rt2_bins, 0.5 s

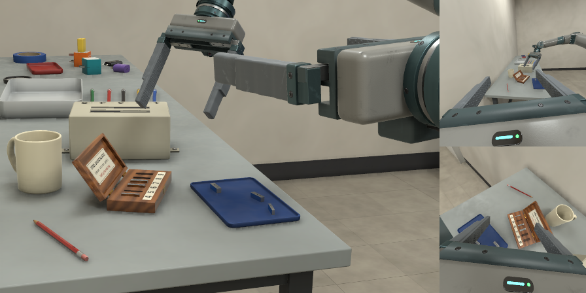R 536 -510 163, 47 42 -77, 67 -74 0, 127. L 580 81 331, 20 -98 -7, -98 -20 5, 128. Camera 835 662 429, -30 -92 -27, -95 30 3

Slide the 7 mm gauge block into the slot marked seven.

1 128 128 128 128 128 128 2 128 128 128 128 128 128 0
